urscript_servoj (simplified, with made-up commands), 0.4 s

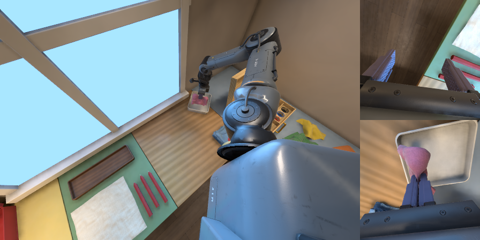R joints 63 107 -107 88 -47 8 -104, 156 -707 150, 0 -1 -100, -3 -100 1, 6. L joints 72 49 -111 144 -78 -35 65, 200 211 175, 0 0 -100, 89 -46 0, 94. Torso joints 537. Base. Head -77 60. Camera 175 -65 873, 11 -49 -87, -98 -22 0
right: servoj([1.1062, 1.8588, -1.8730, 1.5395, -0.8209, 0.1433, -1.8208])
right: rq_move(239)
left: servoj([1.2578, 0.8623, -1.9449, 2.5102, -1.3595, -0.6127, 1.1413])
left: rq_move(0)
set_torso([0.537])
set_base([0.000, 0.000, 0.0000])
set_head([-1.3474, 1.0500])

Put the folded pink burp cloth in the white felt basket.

right: servoj([1.0895, 1.8065, -1.9265, 1.4736, -0.7516, 0.1746, -1.8170])
right: rq_move(243)
set_base([0.000, 0.000, 0.0002])
set_head([-1.3450, 1.0503])
